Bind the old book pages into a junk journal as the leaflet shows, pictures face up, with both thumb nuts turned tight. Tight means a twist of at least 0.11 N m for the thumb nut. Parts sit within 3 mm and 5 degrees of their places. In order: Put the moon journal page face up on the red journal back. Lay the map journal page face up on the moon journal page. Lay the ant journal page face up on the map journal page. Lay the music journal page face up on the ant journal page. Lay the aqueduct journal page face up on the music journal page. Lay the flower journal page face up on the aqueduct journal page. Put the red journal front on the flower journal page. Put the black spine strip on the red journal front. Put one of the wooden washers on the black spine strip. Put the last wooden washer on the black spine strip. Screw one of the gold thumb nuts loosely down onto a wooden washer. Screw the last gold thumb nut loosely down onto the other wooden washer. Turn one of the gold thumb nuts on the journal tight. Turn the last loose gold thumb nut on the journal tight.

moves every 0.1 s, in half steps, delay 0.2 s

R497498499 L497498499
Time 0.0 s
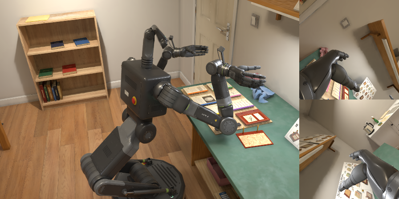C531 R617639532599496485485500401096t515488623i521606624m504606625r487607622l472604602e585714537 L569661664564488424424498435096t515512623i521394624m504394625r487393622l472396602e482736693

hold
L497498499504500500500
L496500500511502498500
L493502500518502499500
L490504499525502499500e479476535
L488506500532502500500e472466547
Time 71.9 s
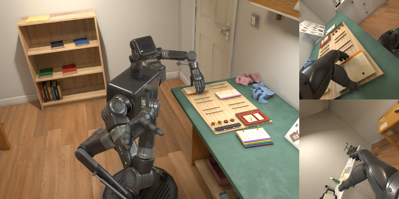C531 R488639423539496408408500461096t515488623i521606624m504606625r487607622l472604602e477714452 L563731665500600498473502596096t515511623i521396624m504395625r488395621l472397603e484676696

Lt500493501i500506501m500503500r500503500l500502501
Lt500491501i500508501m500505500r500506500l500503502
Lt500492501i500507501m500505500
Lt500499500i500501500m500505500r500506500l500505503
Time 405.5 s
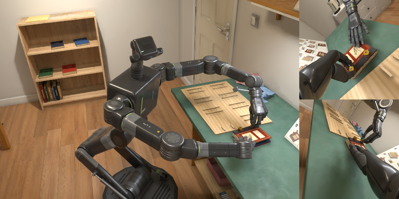C531 R598739504510597521537477590030t555604574i526644596m505653602r482645597l460623585e511687467 L625722548500600500495500600009t515468624i524441627m506447624r490458556l478458551e580674634

Lt508482494i496519492m499505497
Lt510482494i497516494
Ri501501499m498479518 Lm499508496
hold
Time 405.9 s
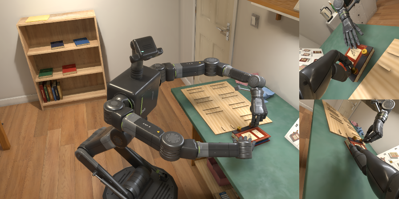C531 R598739504509597521537477590030t555604574i526644596m505654601r482645597l460623585e511687467 L625722547500600499509501600000t508459621i524447625m506448623r490457556l478458550e581675631

Ri501499501 Lt508484494m500509497
Rm497478519
Ri500499501m497477519 L500502504i495513495m500510496
L503502501t508484494m500511495
Rm497477519r500499501 L506500499
L506494499i497512495
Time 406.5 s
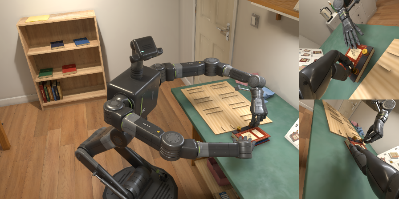C531 R598739504509597521537477590030t555604574i527644596m505654601r482645597l460623585e512686467 L625722547500600499509501600000t510457621i525448625m505448624r490457556l478458550e581675631

L505482501i497511495m499512494
Rm498477519 L505474501t504485493
L503476501502494499500t504489495i498506497m500510495
L500482500500486500500t504488495i498506497m500510495
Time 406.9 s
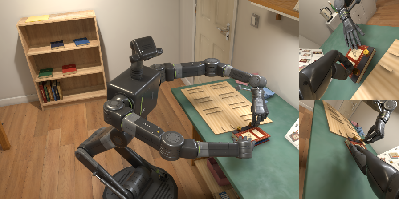C531 R598738504509597521537477590030t555604574i527644596m504653602r482645598l460623585e512686468 L626720547500600500509500600000t513455621i523453624m505448625r490457556l478458550e581674629

L498492501500476500500t505486494i498507497m500511494e496484521
Rr500500499 L497498502500468500500t504489496i498505498m499509495r500501501l500500501
L497498502500462500500t503498500i500498500m500503498r500502504l501501503
L498498501500460500500t502506502i501491501m499496500r500503508l501502507
